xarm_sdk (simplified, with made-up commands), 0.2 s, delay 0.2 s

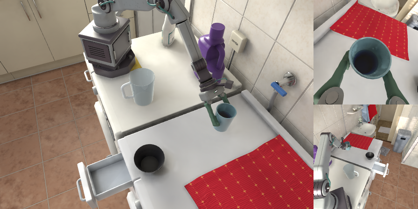R 604 -241 1006, 63 -42 -65, -55 -83 0, 66. Camera 546 -788 1687, -22 59 -78, 94 35 0
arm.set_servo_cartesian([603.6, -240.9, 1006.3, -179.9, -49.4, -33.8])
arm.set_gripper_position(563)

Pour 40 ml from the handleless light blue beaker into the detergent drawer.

arm.set_servo_cartesian([589.9, -252.4, 1013.4, -180.3, -49.8, -35.3])
arm.set_gripper_position(477)
